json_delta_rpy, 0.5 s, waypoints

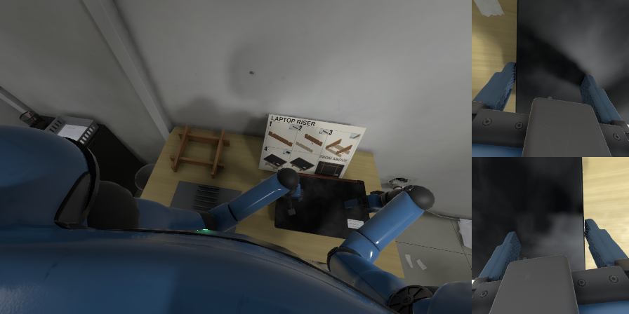R 438 -428 845, 5 22 -97, 14 -97 -21, 94. L 398 -127 839, 10 -21 -97, 12 -97 22, 94. Base. Camera 97 18 1603, 49 15 -86, 29 -96 0

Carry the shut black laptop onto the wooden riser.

{"right": {"position": {"x": -12.5, "y": 120.3, "z": 18.3}, "rotation": {"roll": 2.3, "pitch": 0.2, "yaw": 0.2}}, "left": {"position": {"x": -6.2, "y": 102.9, "z": 24.5}, "rotation": {"roll": -2.0, "pitch": -0.8, "yaw": -0.3}}, "base": {"forward": -0.1, "left": -0.2, "turn_left": 0.0}}
